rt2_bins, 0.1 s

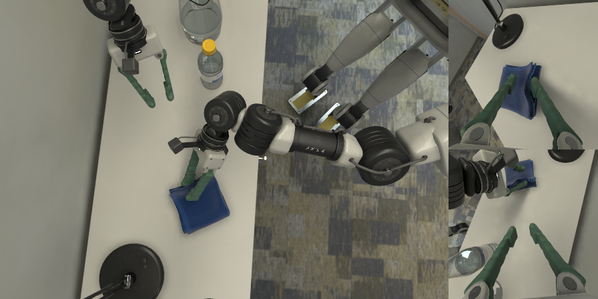R 710 -277 153, 17 49 -85, 95 -33 0, 30. L 800 -69 54, 70 27 -66, -24 -78 -57, 33. Camera 741 -12 859, -9 -10 -99, -76 65 1

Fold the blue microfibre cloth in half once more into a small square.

0 128 128 128 128 128 128 193 128 125 133 117 127 127 186
